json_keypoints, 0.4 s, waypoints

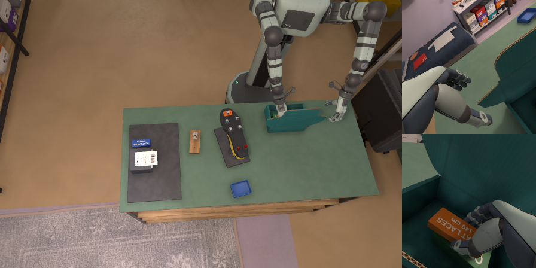R 551 50 54, -7 39 -92, 98 21 1, 36, tips 13 12 105, 17 60 105, 4 60 105, -10 61 102. L 584 218 232, -4 -29 -96, -96 -26 12, 68, tips 13 1 105, 17 -80 106, 3 -80 105, -10 -81 102. Base. Camera 1338 -398 1492, -39 -1 -92, -14 99 5
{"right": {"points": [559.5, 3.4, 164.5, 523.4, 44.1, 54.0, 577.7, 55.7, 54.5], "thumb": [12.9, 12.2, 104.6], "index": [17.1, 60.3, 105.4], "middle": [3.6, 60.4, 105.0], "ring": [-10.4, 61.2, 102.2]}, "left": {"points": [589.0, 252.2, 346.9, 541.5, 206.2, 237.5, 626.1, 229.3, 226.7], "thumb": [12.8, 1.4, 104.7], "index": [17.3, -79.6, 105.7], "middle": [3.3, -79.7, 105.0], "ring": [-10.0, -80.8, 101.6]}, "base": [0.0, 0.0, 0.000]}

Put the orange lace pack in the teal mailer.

{"right": {"points": [561.7, 3.1, 163.5, 533.2, 45.5, 53.1, 572.2, 53.8, 53.4], "thumb": [13.2, 21.3, 103.6], "index": [17.1, 56.0, 104.6], "middle": [4.0, 55.6, 103.4], "ring": [-10.3, 60.3, 102.3]}, "left": {"points": [592.3, 251.5, 344.5, 544.5, 205.3, 235.2, 629.3, 228.5, 224.3], "thumb": [12.8, 1.3, 104.7], "index": [17.2, -79.8, 105.7], "middle": [3.4, -79.9, 105.0], "ring": [-9.9, -81.0, 101.5]}, "base": [0.0, -0.3, 0.000]}
